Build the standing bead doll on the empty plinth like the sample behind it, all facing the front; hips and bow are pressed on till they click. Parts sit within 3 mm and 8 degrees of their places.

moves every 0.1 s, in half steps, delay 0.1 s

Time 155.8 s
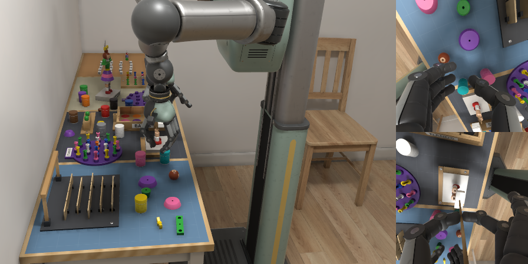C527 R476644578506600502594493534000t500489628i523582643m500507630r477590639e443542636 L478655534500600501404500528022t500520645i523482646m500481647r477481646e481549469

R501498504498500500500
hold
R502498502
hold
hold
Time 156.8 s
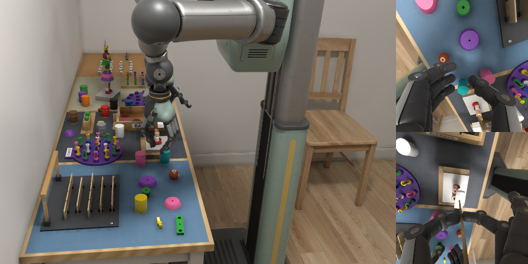C527 R475644578507600501594493534000t500489628i523582643m500507630r477590639e443542638 L478655534500600501404500528022t500520645i523482646m500481647r477481646e481549469

R492502501
R490502501
R492502503
R494502503500498500500
R498504502
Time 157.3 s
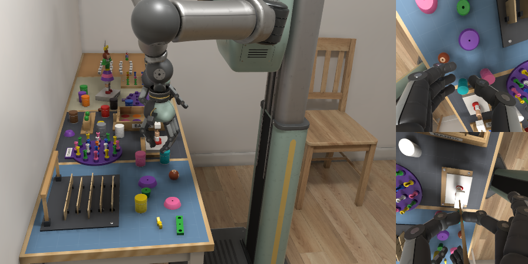C527 R472645578508600502593492535000t500489628i523582643m500507630r477590639e443543639 L478655534500600501404500528022t500520645i523482646m500481647r477481646e481549469

R502504500
R502504500
R502506500
R502506502
R502506502
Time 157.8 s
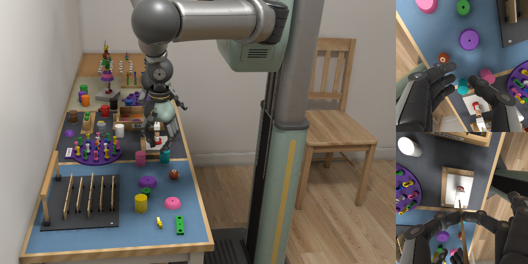C527 R472647578508600502593492535000t500489628i523582643m500507630r477590639e442544638 L478655534500600501404500528022t500520645i523482646m500481647r477481646e481549469

R502506502
R502506502
hold
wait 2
Rt500501499m500498499r500501500
R502498502500502500500t500499500m500499500
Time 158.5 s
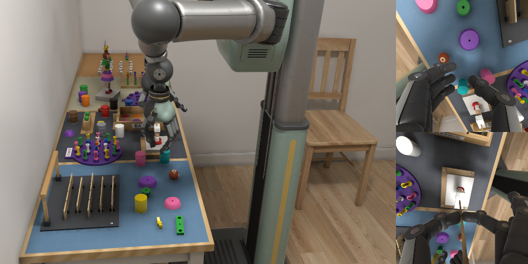C527 R472648578508600502593492535000t500489628i523582643m500507630r477590639e442545638 L478655534500600501404500528022t500520645i523482646m500481647r477481646e481549469

R502498500500502502500m500501500
R504498499497500506500t500499500
R504498499497498510500t500499500m500501500
R502498498497500510500t500498500m500502500
R502500500497500508500t500494500i500501499m500506499
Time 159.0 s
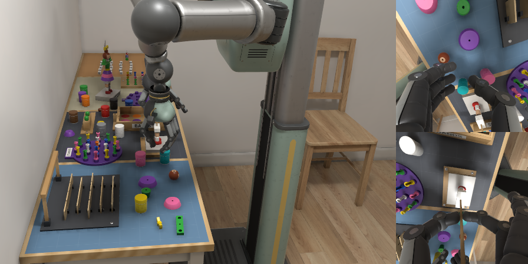C527 R472648577502600500594498535003t500487629i523582643m500509631r477590639e443544637 L478655534500600501404500528022t500520645i523482646m500481647r477481646e481549469

R504502501t500491500i500510494m500510500r500506496
R502504502i500512493m500509500r500509493
R502504502t500495500i500516490r500510492
R502504502t500498500i500512492
Ri500508494
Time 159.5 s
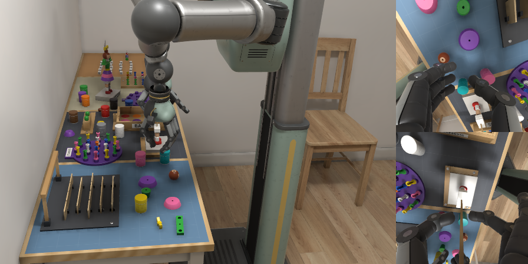C527 R472649577501600499594500535021t500480629i523598633m500518630r477598634e442545636 L478655534500600501404500528022t500520645i523482646m500481647r477481646e481549469

R502502500i500504496
R502504500r500504496
R502506502i500503497
R502506502i500504496
R502508502i500504496
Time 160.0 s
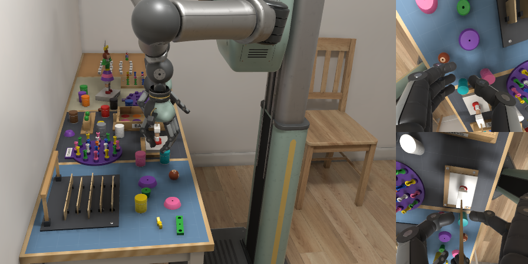C527 R472650577500600499594500535022t500479629i523599632m500519631r477598633e442546636 L478655534500600501404500528022t500520645i523482646m500481647r477481646e481549469

R502508502i500504496
R502510502
R502512502i500504496r500504496
hold
R501514504
R501516504
R500500502500500500500i500504496r500504496
R502500502
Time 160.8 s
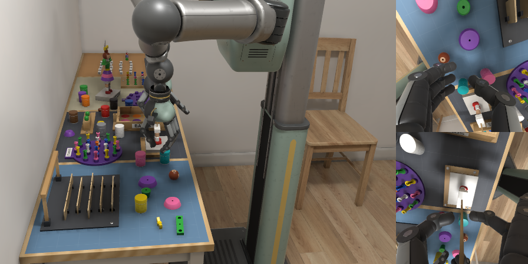C527 R472649577500600499594500535022t500479629i523598633m500519631r477598633e442546636 L478655534500600501404500528022t500520645i523482646m500481647r477481646e481549469

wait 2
Ri500504496r500504496
hold
Ri500506494
Lt500504502i500494502m500496501r500494502
Lt500518505i500472505m500482504r500476504
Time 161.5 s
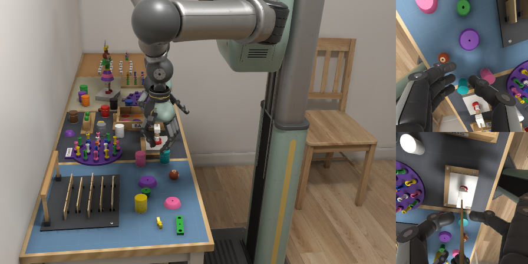C527 R472649577500600499594500535022t500479629i523599632m500519631r477597634e442546636 L478655534500600501404500528024t500522645i523479647m500480647r477479647e481549469

Ri500504496r500504497 Lt500535505i500444499m500463504r500447500
Lt500548500i500434490m500457500r500429486
Ri500504496 Lt500540497i500441480m500460496r500438479
Ri500504496r500504496
Ri500504496 Lt500514496i500483488r500483488
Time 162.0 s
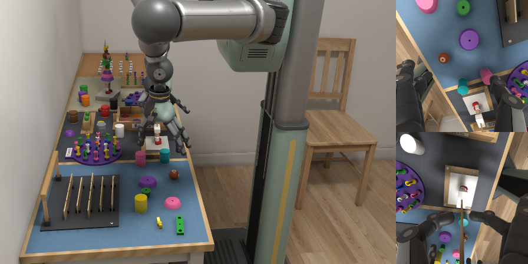C527 R472649577500600499594500535022t500479629i523599633m500519631r477600632e442546636 L478655534500600501404500528123t500569647i523403634m500429648r477401632e481549469

Rr500504497 Lt500510497i500492493
Rm500501500 Lt500505498
R502490502502500500500t500496500m500504500 L500502500t500494499m500503500
R502472502i500504496 L500504498t500489500m500507500
R502444502 L499506496500502500500t500489500m500510500
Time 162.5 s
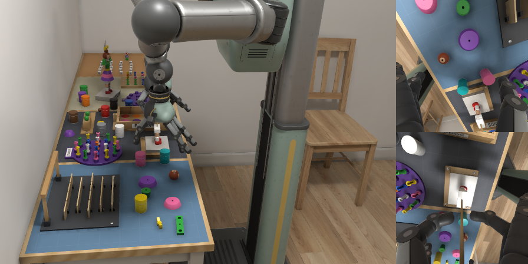C527 R472645577500600500594500535028t500477629i523598633m500522631r477603629e443544636 L478656533500600501404500528118t500567646i523401632m500432647r477397629e481550469

R502418502e516424514 L499506496t500491499m500511499
R504410503m500501500e524408513 L501506496t500492499m500510499
R504412501i500504496e524422517 L501506496t500494499m500510499
R501432506 L499506494500502500500t500495500m500510500
R497458520 L495510491t500495500m500511500
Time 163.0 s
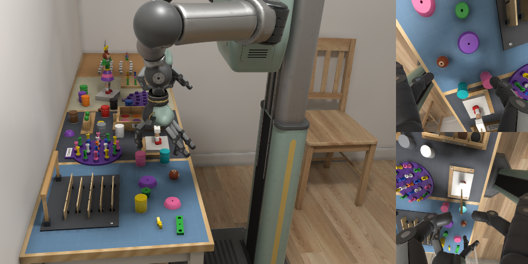C527 R472625578500600499594500535030t500475629i523598633m500523631r477603629e448525641 L477658532501600501404500529095t500558645i523401632m500446646r477397629e482551467

R495490540 L493512491498502500500t500493500m500512498
R490518557i500504496 L493512489498504500500t500492500m500512494
R488544575 L495514489t500492500m500512489
R486564589 L495514489500502500500t500492499m500506493
R485574593e497552578 L495514489500502500500t500492496m500504493
